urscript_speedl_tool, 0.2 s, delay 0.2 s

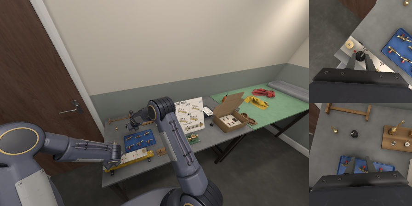R -175 705 546, -26 90 36, 82 1 57, 31. L -257 695 279, -29 93 22, 59 0 80, 28. Base. Head -20 39. Camera 798, 0 63 78, 100 0 0

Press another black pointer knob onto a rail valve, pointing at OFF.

speedl(in_tool([0.000, 0.000, 0.000, 0.00, 0.00, 0.00]), a=5) # right
rq_move(182) # right
speedl(in_tool([-0.002, 0.001, 0.001, 0.00, 0.00, 0.00]), a=5) # left
rq_move(157) # left
set_base([0.000, 0.000, 0.00])
set_head([0.00, 0.00])
